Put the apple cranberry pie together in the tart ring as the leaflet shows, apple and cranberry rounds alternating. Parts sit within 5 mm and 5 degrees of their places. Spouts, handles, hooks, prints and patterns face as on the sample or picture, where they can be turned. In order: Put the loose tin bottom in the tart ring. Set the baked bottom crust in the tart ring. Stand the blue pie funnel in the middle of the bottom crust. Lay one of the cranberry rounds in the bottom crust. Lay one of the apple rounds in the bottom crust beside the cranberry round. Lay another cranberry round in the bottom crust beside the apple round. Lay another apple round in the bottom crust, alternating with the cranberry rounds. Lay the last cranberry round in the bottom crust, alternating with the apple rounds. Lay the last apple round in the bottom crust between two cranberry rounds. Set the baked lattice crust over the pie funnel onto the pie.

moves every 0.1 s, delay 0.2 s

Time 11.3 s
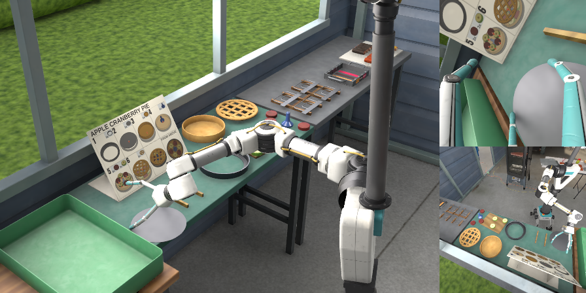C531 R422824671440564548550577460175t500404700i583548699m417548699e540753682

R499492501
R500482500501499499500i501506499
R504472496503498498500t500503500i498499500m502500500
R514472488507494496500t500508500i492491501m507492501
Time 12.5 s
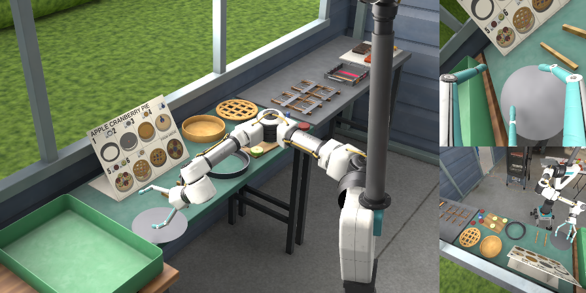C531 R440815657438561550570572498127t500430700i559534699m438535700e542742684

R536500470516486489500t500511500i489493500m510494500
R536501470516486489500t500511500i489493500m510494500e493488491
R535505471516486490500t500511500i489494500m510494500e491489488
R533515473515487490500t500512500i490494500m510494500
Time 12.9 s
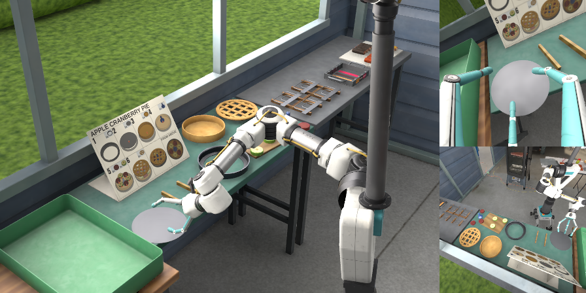C531 R452815648437559551576561523097t500445700i546526699m451528700e540739682

R530526475514488491500t500510500i496497500m510495500
R521538483510492493500t500505500i497498500m504498500
R511544491506495496500t500501500i499500500
R498537501t500505499i492496499m506497499
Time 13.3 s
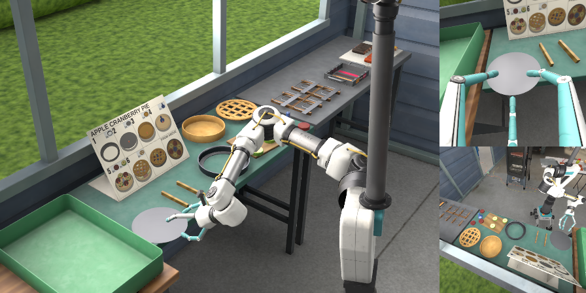C531 R461822640436557551577548543074t500457700i537521699m462522700e536739677

R489525509t500501500i499500500m502499500
R485512512t500505499i495497499m505497499
R486505512t500498500i503502500m499500500
R491502508i502501500
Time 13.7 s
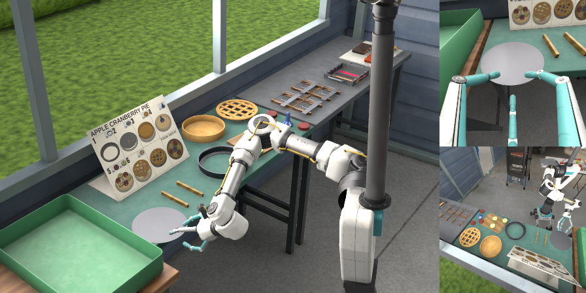C531 R459832642436557551577546545067t500460699i534520699m465520699e535745676

Ri503502501
R499499500
hold
hold
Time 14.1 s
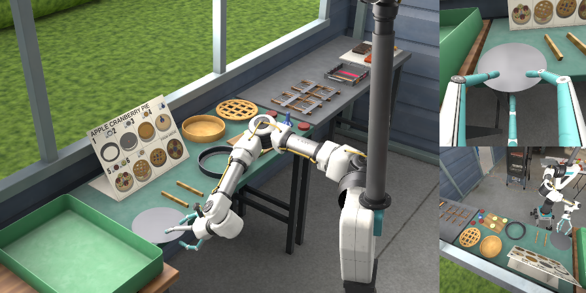C531 R457833644436557551577546545070t500458699i536521699m465520699e535745677

R499500500t500505500i495497500m505498500
R497501500t500511500i491494500m509495500
Rt500512500i490494500m510494500
R498500500t500512500i490494500m510494500
Rt500511500i489494500m510494500
Rt500511500i489494500m510494500
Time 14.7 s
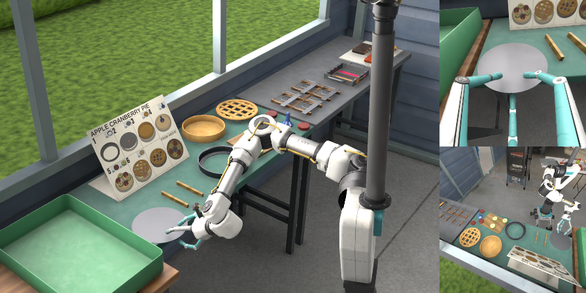C531 R456834644436557551577546545048t500470699i527515700m474515699e535746676

Rt500511500i490494500m510494500
Rt500503499i496497498m504498499
Rt500509497i489493496m511494496
Rt500503500i497498500m502499500
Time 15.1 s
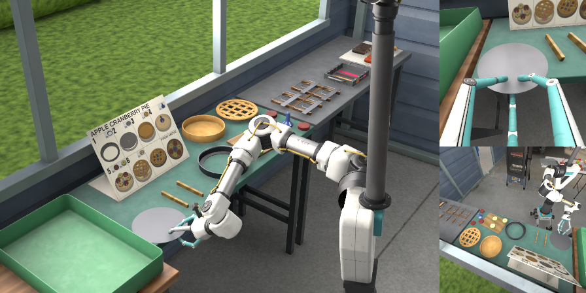C531 R456834645436557551577546545019t500484699i514508700m486508699e535746677

Rt500501502i499500502
Rt500500502i500501502m496503502
Rt500503501i497499501
Rt500505500i496498500
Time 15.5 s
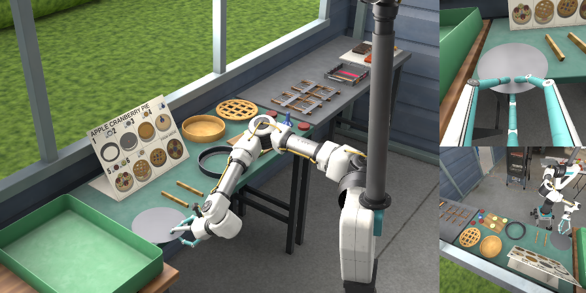C531 R456834645436557551577546545013t500487700i511505699m488507699e535746677

Rt500505500i495498500
Rt500506500i494498500m499500500
Rt500506500
Rt500502499i497500499m501499500
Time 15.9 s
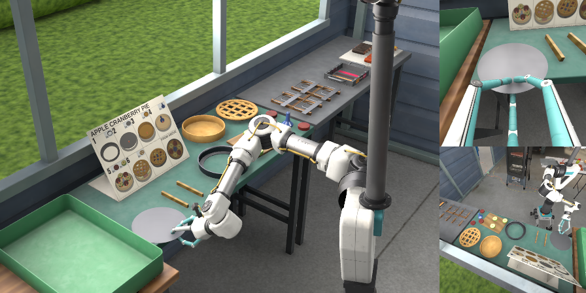C531 R456833645436557551577546545009t500493700i508503700m486509699e535746677

Rt500509496i488495495m511493497
Rt500515494i480490491m519489493
Rt500519492i475487488m522487490
hold
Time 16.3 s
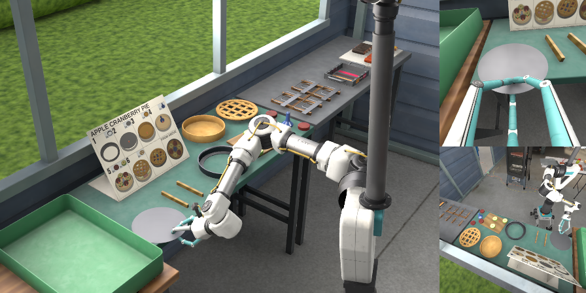C531 R456833645436557551576546545002t500496699i506501699m490506699e535745676

hold
R502494499e501494501
R502488499501499501500
R501478499503499502500t500514495i480490491m517490493
R500470500504500503500t500511496i483491492m514491494
R497460502504500505500
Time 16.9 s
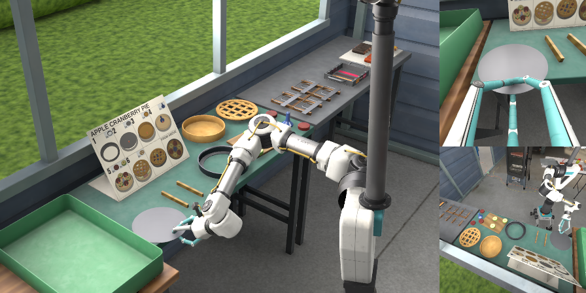C531 R456831645435556551576546546001t500497698i505502699m490506699e535743677

R492453505505500506500
R486447510506500507500t500513495i481489491m514491493e507474503
R482443513507500508500t500514494i479488490m516490493e508472503
R482438514506501507500t500516493i477486488m517489492e511469505
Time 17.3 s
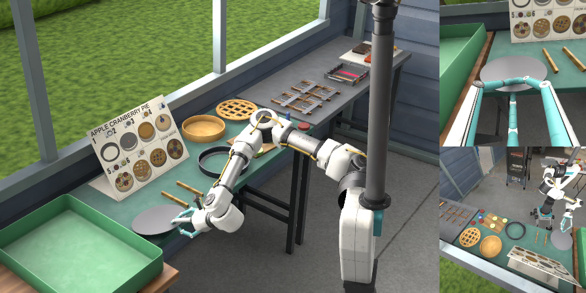C531 R454818646432550554573548548000t500497698i505503699m492505698e537736677

R488436515505501506500e515468507
R501443524503505504500
R515456537502508502500
R526474549501512501500
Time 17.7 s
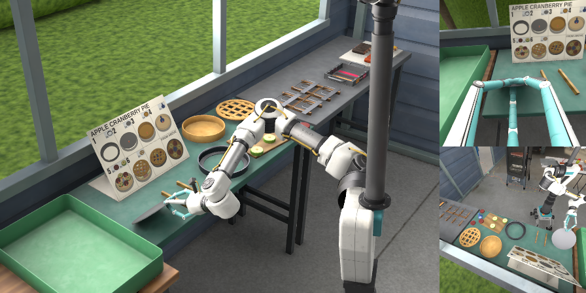C531 R448798651429541557570550551000t500497698i504503699m493505697e541726679

R531486557501514501500
R533494559501515501500e530501526
R534497560501515501500e530502525
R534498560501515500500e531500523
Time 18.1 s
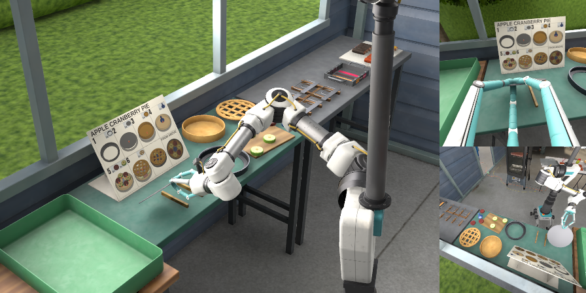C531 R456790668436540566575551542000t500497698i504503699m493505697e551723688

R534498560501516500500
R534498560501516500500
R534498561501516500500
R534497561500515500500
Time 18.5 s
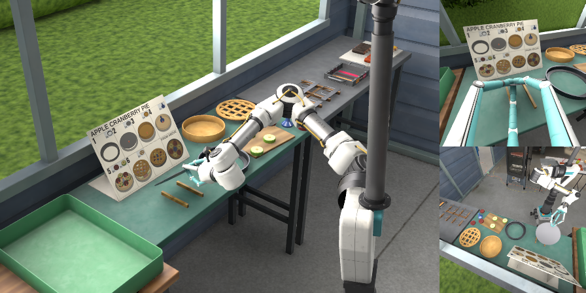C531 R468790690449540576581551528000t500497698i504503699m493505697e561724695

R534497561500515500500e534506519
R534497561501515500500e533506517
R533498561501516500500e531507515
R534498560501515500500e531508514
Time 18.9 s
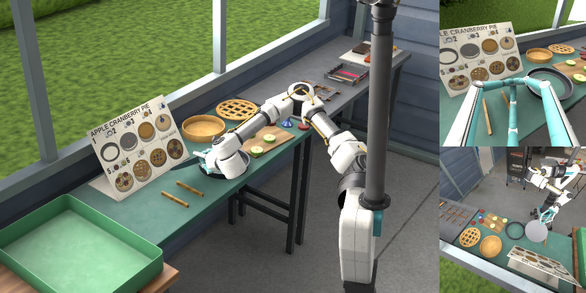C531 R480789711463540584585551514000t500497698i504503699m493505697e573725702

R533498560501515500500
R531498556501514501500
R528497550501513501500
R523497542501511500500
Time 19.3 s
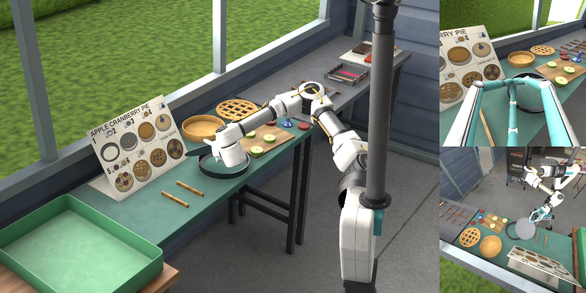C531 R491789732478540589586550499000t500497698i504503699m493505697e583728707

R519497533501508500500
R512498520501505500500
R507498509
hold
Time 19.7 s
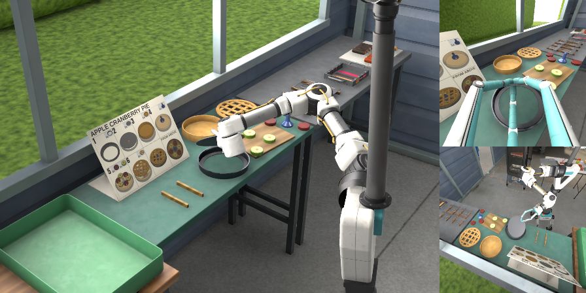C531 R499789747488539591585551489000t500497698i504503699m493505697e588730709

hold
hold
hold
hold
R500497498
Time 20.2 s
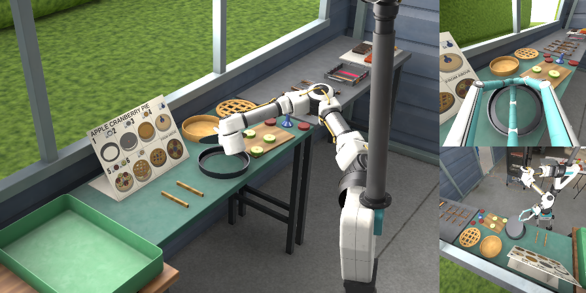C531 R500789748490539591585551488000t500497698i504503699m493505697e588730709

hold
R500497498
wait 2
R501505499
R502512500
R502519501501500501500e496506500
R502522501
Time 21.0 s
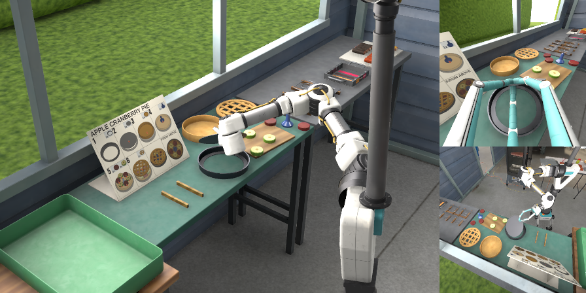C531 R500791748490539591585551488000t500497698i504503699m493505697e588731709

R502522500500500501500
R502521498499500500500
R502520493494500499500
R502518489488500499500
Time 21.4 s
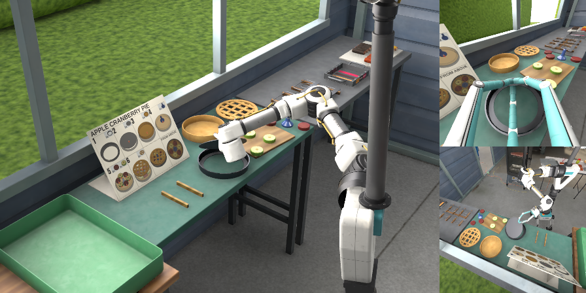C531 R501799749489539591585551488000t500497698i504503699m493505697e586733709

R502518486482500498500
R503521485479501498500
R502523486477500498500
R501525488477500498500
